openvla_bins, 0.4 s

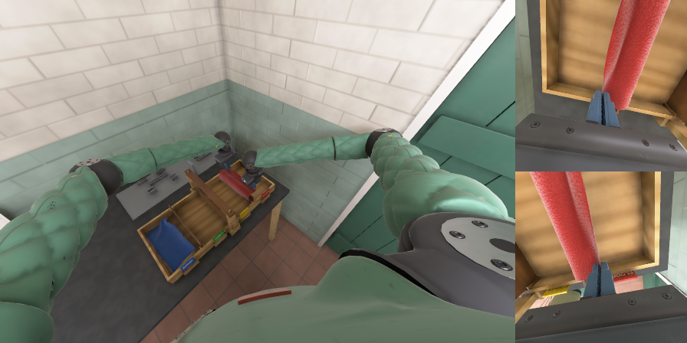R -23 82 927, 2 65 76, 69 -56 46, 3. L -175 -24 1023, 2 65 76, -69 56 -46, 3. Base. Head -20 48. Camera 864, 0 -66 -75

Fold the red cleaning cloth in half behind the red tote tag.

139 130 147 130 128 127 12 139 130 147 129 129 127 10 128 128 128 128 128
